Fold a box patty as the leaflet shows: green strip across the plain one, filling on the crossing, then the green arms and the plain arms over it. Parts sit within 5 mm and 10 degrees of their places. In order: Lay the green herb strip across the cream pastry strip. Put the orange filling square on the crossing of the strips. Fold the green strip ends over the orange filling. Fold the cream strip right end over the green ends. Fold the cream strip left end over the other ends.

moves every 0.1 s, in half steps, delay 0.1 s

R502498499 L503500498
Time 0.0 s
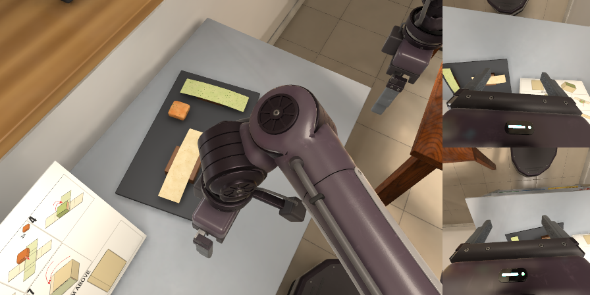C561 R583629355500600500451500413110e660563356 L505639292500600500452500412110e549569229

B501497504
L500498497 B502488516
R502500499 B504476531
B506465545
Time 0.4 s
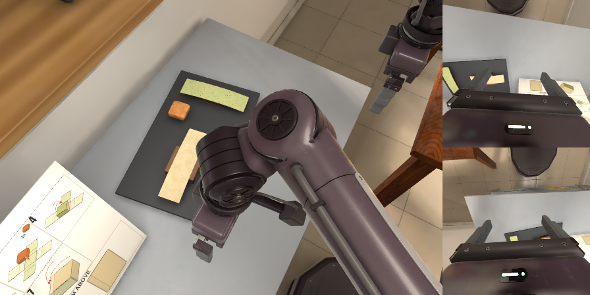C561 R580629355500600500456501410110e657563362 L505639289500600500456500410110e553569230

B508457556
B510451565
B511448569
L501500497 B511447570
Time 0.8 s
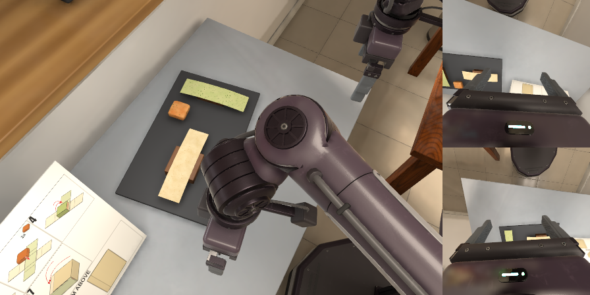C561 R569629365500600500473500404110e643563384 L508639285500600500474500403110e565569234

B511450567
B510455560
B508463549
B505472536
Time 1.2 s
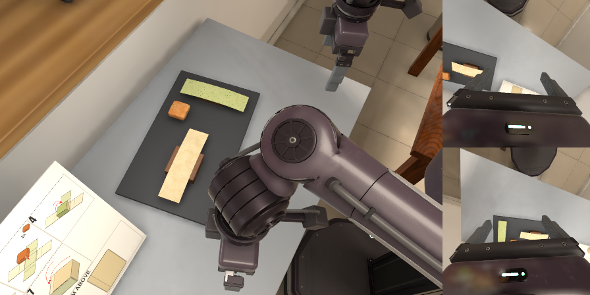C561 R556630370500600500492500400110e625563402 L510639281500600500492500400110e576569241

B503483522
B501494509
hold
hold
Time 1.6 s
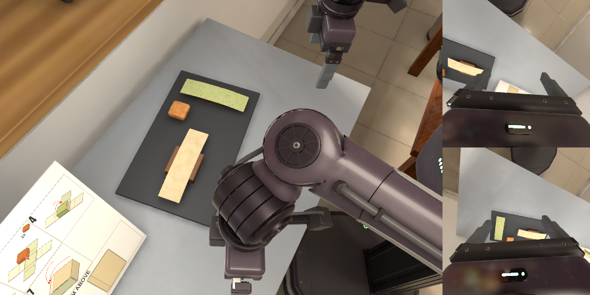C561 R553629370500600500496500400110e621563405 L511639279500600500496500400110e579569242

hold
hold
hold
hold
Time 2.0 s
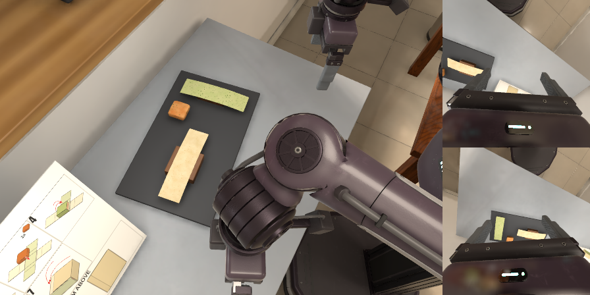C561 R553629370500600500496500400110e621563406 L511639279500600500496500400110e579569242

hold
hold
R504498497500500500464 L504504501501516504500
L504510507502534508500
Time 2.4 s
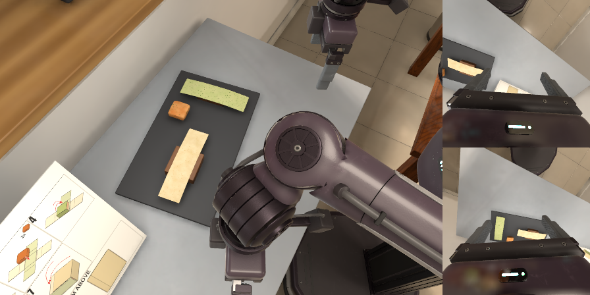C561 R553629370500600500496500400110e621563406 L511640280499600500491500400110e579569242

L504516511502550512500
L507518513501560514500
L507520513499562516500
L505520513497562517500
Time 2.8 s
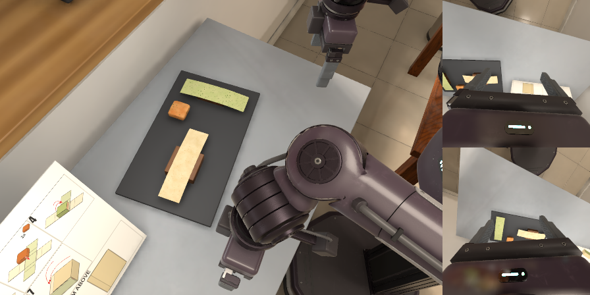C561 R553629370500600500496500400084e621563406 L511644282490599503451497413110e581569235

L505520515495564517500e499510474
L505518515495564517500e492518471
L507518513493562516500e495514475
L507520513492562518500e503506485
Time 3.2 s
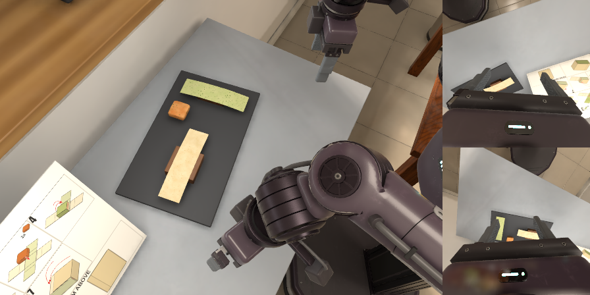C561 R553629370500600500496500400074e621563406 L512648286479598506417486446110e581571229

L508520517490562519500e499508486
L507518515488560519500e492514483
L505518515486560519500e496508489
L505520513484560520500e503500495
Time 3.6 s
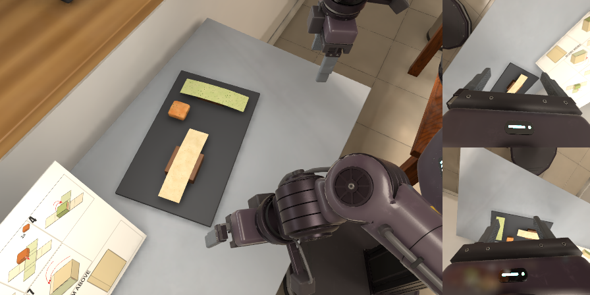C561 R553629370500600500496500400074e621563406 L513653290469595509405470492110e581573225

L505518515482560522500e504500497
L507518515482558522500e494512489
L507518513480558521500e490512492
L505518513478558521500e496502501
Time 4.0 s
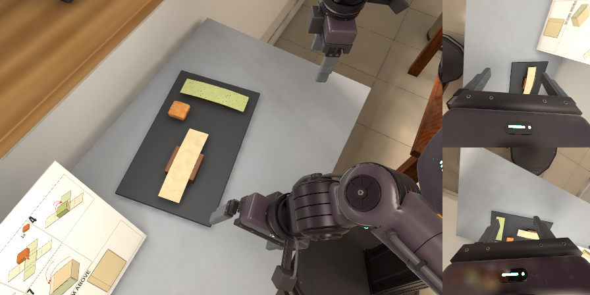C561 R553629370500600500496500400074e621563406 L514657293459590512418457539110e581574223

L505518515476556523500e499496506
R502500500 L507518515474556524500e500494510
L507518515474554524500e498496511
L507518515472554524500e488510502
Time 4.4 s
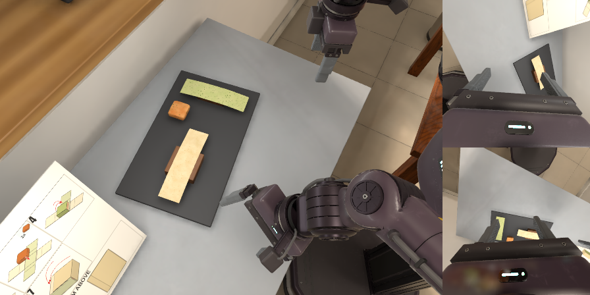C561 R553630370500600500496500400074e620563406 L515662296449585515451457576110e582572225

L507518513470554525500e482516500
L505518513468552525500e477520499
L505518515468550525500e481514508
L507518515467550525500
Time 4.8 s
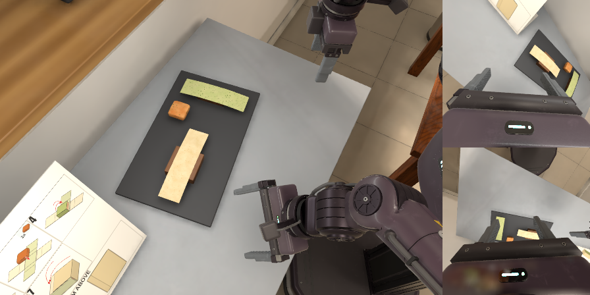C561 R553630370500600500496500400074e620563406 L515666300440578518493473596110e578576225

L507516515465548526500
L507516515463548526500
L507518513463546526500e479512519
L507518515463544528500e477514519
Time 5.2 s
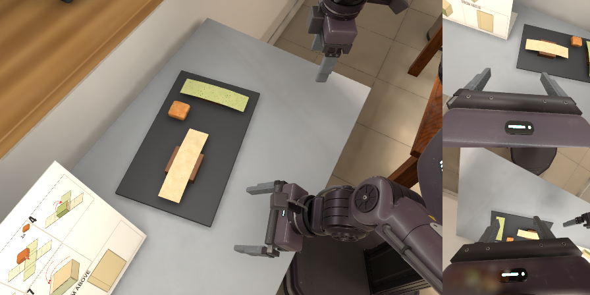C561 R553629370500600500496500400074e621563406 L517670303432571520532504595110e575576230

L507518513461544529500
L507518513459542527500e482508530
L507516515457540528500e476516530
L507516515457540529500
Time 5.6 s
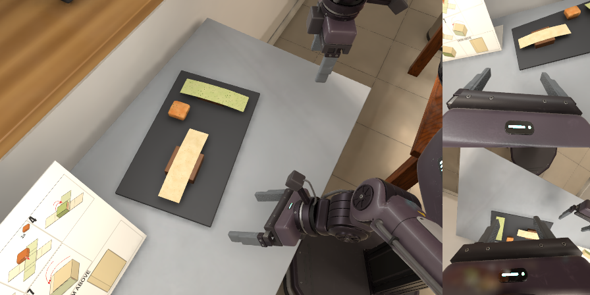C561 R553630370500600500496500400074e621563405 L517674307425562522555540573110e571577237

L507518515455538530500
L509518514455536530500
L509516514453536528500
L509516512453534528500
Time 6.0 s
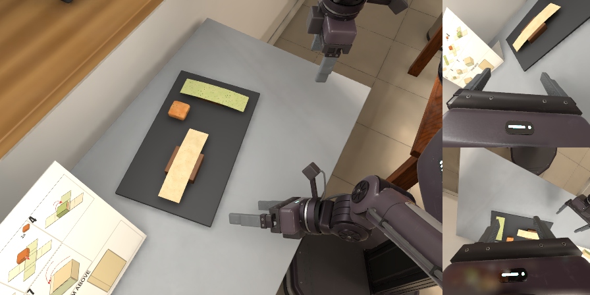C561 R553630370500600500496500400074e621563406 L519678310419553524558573536110e569577251

L507516513453532530500e500504586
L507516513453530530500e500512586
L506512511460522525500e491522555
L506508507471516518500e485528524
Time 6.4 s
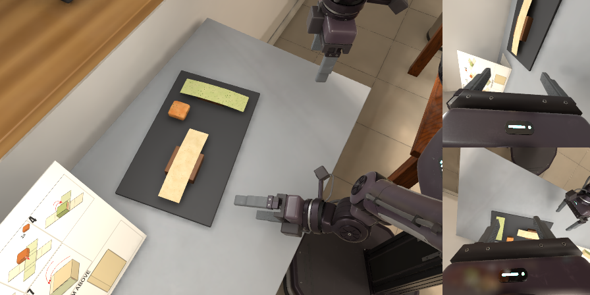C561 R553630370500600500496500400074e620563406 L520682313414544526544589496110e568580267

L504504501486508509500e487518507
L504500497496502503500
hold
L502500500
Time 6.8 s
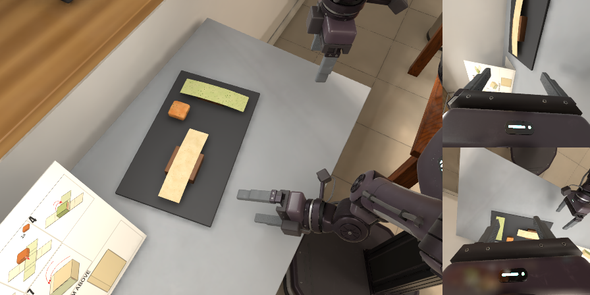C561 R553630370500600500496500400074e620563406 L520682314413542526540591488110e567582268

hold
hold
L504498497
R503498495
R505496495
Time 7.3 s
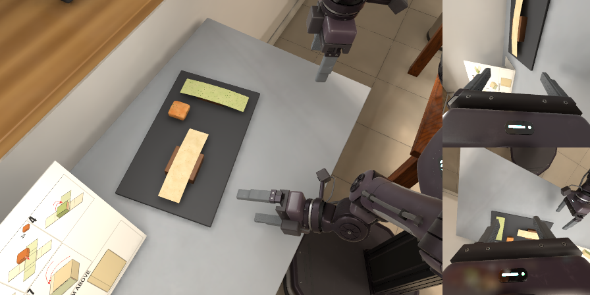C561 R553630370500600500496500400074e620563406 L520683314413542526540591488110e567582268

hold
hold
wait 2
R500498502500500502500
R498496511501498504500
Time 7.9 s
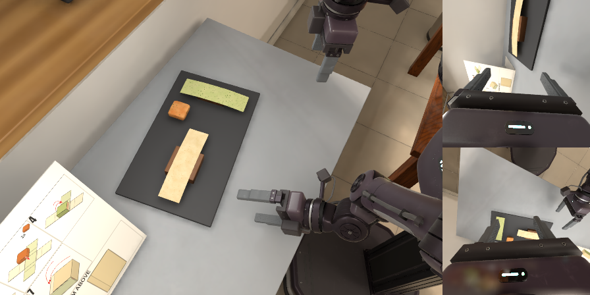C561 R553629370500600500496500400074e621563406 L520683314413542526540591488110e567582268

R498492521499498506500
R496490529498496509500
R494490540498494509500e521506512
R494490548500494510500e527506513
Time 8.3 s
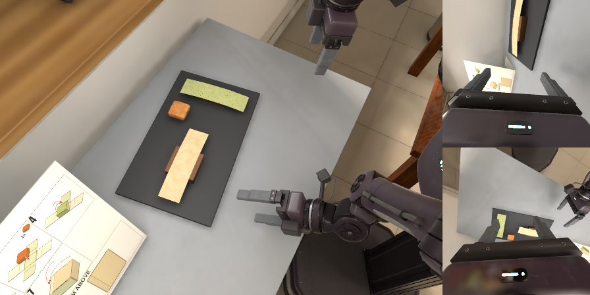C561 R552628376495600499498499400074e625565409 L520683314413542526540591488110e567582268

R494488557501494514500e531512520
R495490564499492515500e534518526
R499494572499490515500e538524527
R500496576499488516500e541528528
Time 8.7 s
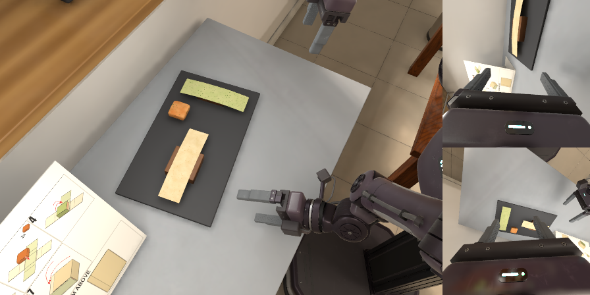C561 R550626389486599497504497400074e633569414 L520683314413542526540591488110e567582268

R502502579502486518500e542532532
R505508581502484518500e540538535
R507516580504482518500e538546535
R506526578503480516500e534552536
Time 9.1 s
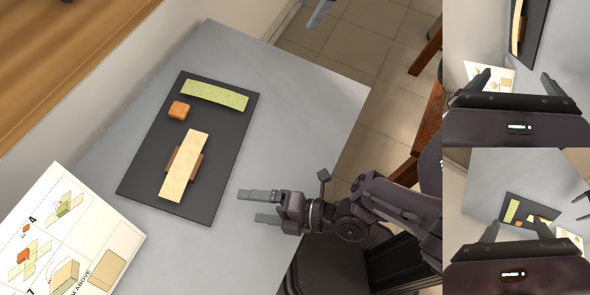C561 R550627407473596494516498401074e643578422 L520683314413542526540591488110e567582268

R507536572505476515500
R505546564505472515500
R501556555507470515500e520566535
R495564546509468514500e509570535
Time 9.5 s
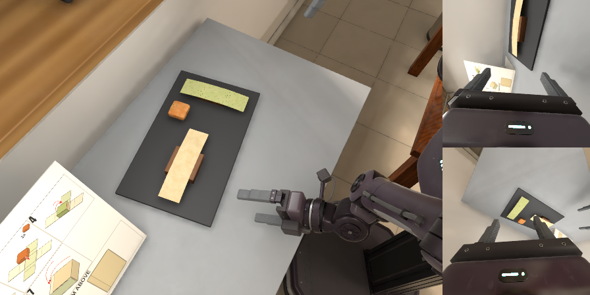C561 R551637423463592490535504406074e650592430 L520683314413542526540591488110e567582267

R491570533511464512500e501572533
R483574518513460512500e490572531
R476576503515456511500e483570528
R471574490517452511500e472566524
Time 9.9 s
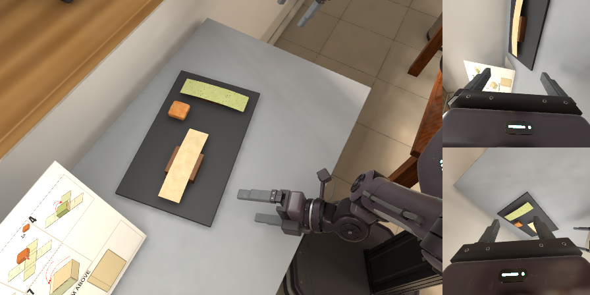C561 R547653430458590485560515421074e649607437 L520682314413542526540591488110e567582267

R467574478519450510500e466566522
R460570467521448512500e457560517
R456564458525446511500e448552515
R458556454527444511500e445540512
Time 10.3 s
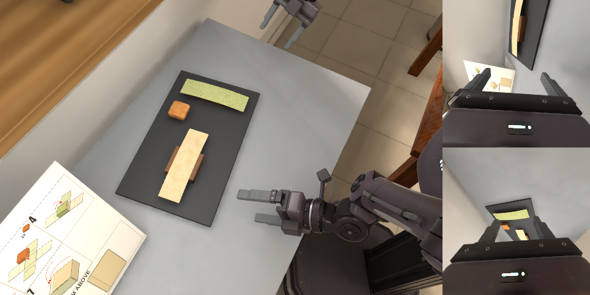C561 R539669425457588481583530453074e640620440 L520682314413542526540591488110e567582267

R457550450529442510500e440530506
R457542450533442509500
R459536451535444509500
R461530453535444509500e440508498 Le501500504
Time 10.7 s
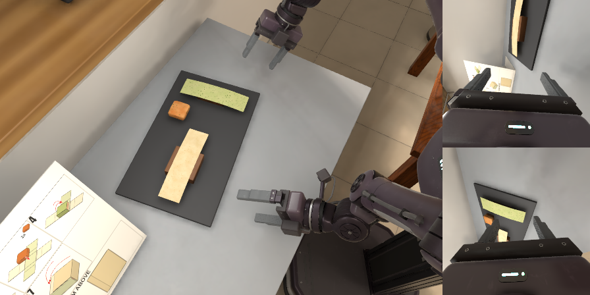C561 R528680414459590483591542502074e627626441 L520683314413542526540591488110e567582267

R465522458537446509500e446498495
R464516463543442509500e441488492 Le500500502
R469514470540448508500e447486489
R473506477538454506500e452482488
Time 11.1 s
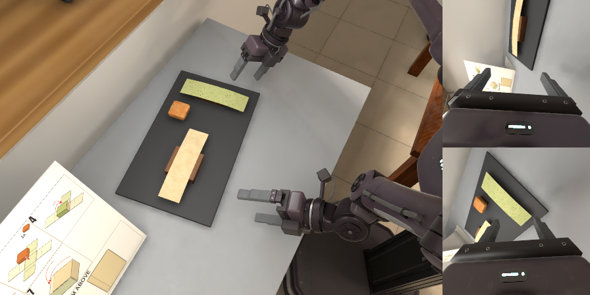C561 R520685406459591492578540549074e616624440 L520683314413542526540591488110e567582268

R476502485536458505500e457482489
R480498490536462505500e461480488
R483498495533466503500e467478489
R483494497531470502500e469478488
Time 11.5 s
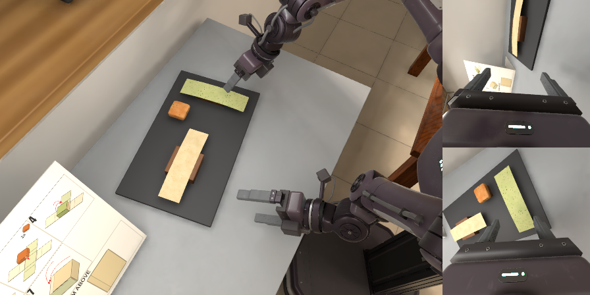C561 R515686403457590504556524579074e608620437 L520682314413542526540591488110e567582268

R486492501527474502500e475478489
R488492502525478501500e480480490
R491490504521482502500e484482491
R495492503516486501500
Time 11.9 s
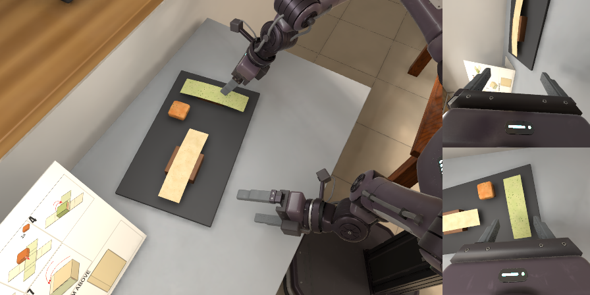C561 R511685404454588513539507592074e604615436 L520683314413542526540591488110e567582268

R498494502512492499500
R500496500506496501500
hold
hold
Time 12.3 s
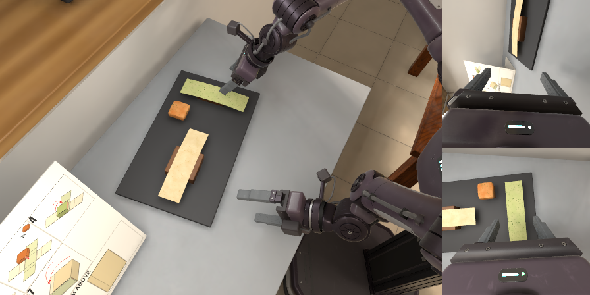C561 R510684405453587517534500594074e603615435 L520683314413542526540591488110e567582268

R492512502
R481528506
R473544510502500500500
R470548512
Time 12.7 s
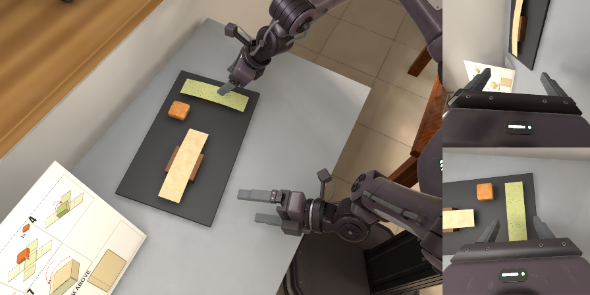C561 R507689406453587517534500594074e600616434 L520682314413542526540591488110e567582268

R473542510
R481534506e480502490
R487530505
R488522502
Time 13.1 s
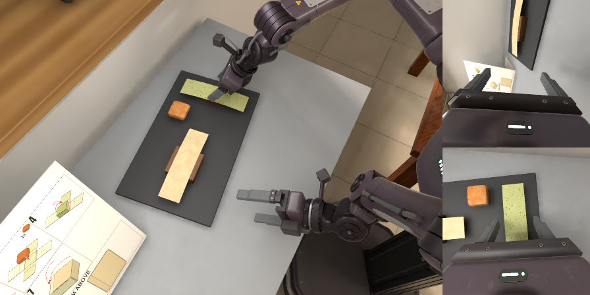C561 R501698408453587517534500594074e596617432 L520683314413542526540591488110e567582268

R494514499
hold
hold
R504496499500498500475
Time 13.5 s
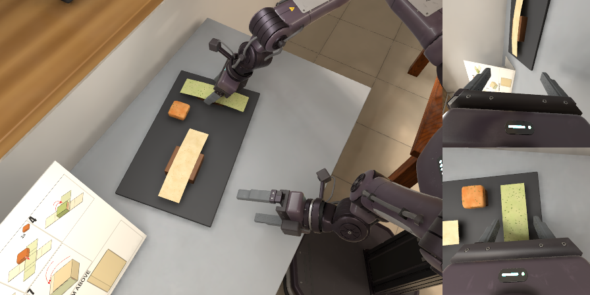C561 R500701409453587517534500594074e595618432 L520683314413542526540591488110e567582268

R502496500
hold
hold
hold
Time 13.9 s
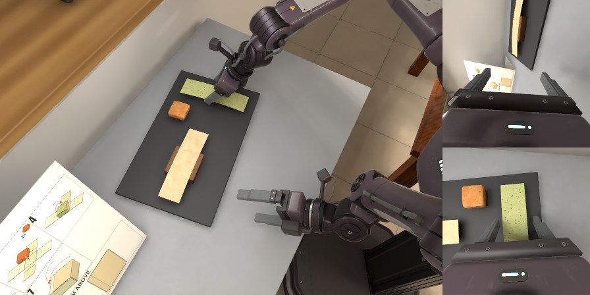C561 R500701409453587517533500594070e595618432 L520683314413542526540591488110e567582268

hold
hold
hold
hold
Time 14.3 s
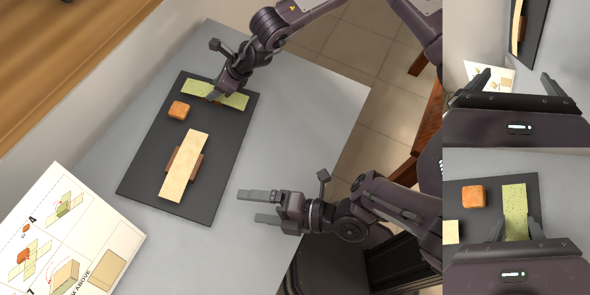C561 R500701409453587517533500594050e595618432 L520683314413542526540591488110e567582268

hold
R504476497
R501452496
R499440486
R494442473
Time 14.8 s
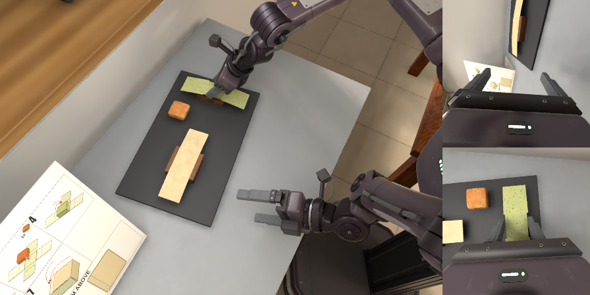C561 R500695408453587517533500594049e595615432 L520683314413542526540591488110e567582268

R483456446
R474476424500502500500
R471490410e434482450
R472496408e435482444
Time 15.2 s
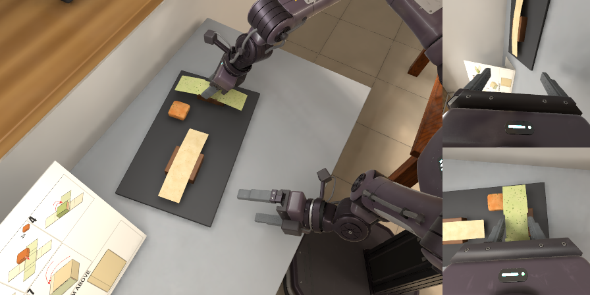C561 R495687396453587517534500594050e585611424 L520683314413542526540591488110e567582268

R473498410
R473500410
R473504410
R473510410
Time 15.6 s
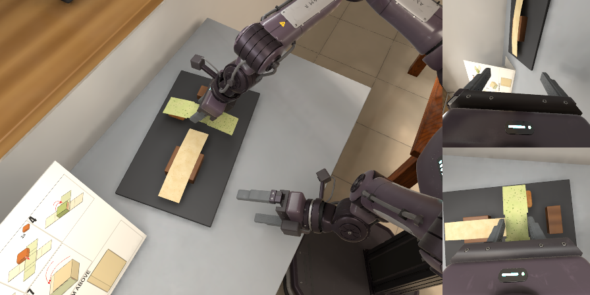C561 R489687376453587517534500594050e572610411 L520682314413542526540591488110e567582268

R471512410
R474514414
R479512431
R487508450e475504448
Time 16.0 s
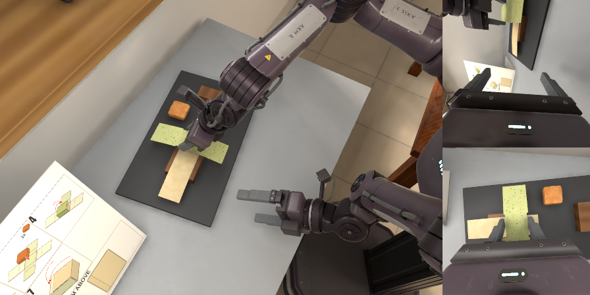C561 R482691357453587517534500594050e563612396 L520683314413542526540591488110e567582268

R494502473
hold
hold
R502498500
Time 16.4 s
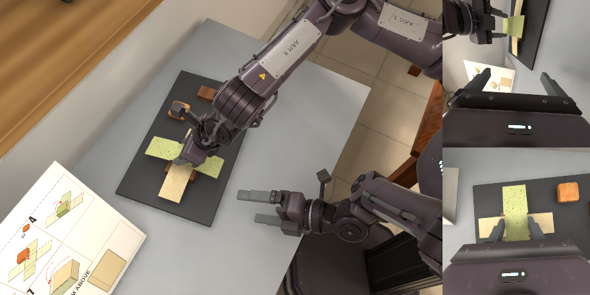C561 R481691352453587517534500594050e562612393 L520683314413542526540591488110e567582268

hold
R502508498
R502524498
R501532496
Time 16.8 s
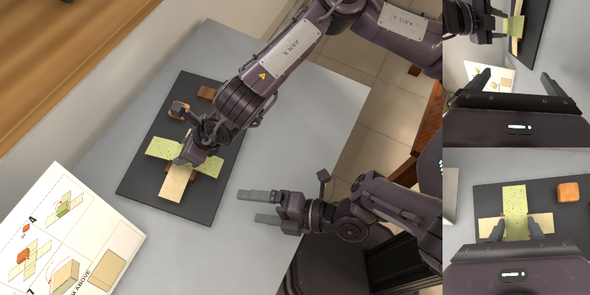C561 R481693352453587517534500594050e561613392 L520683314413542526540591488110e567582268

R502528498500498502500
R502518498
R502508500
R502500500500500500516
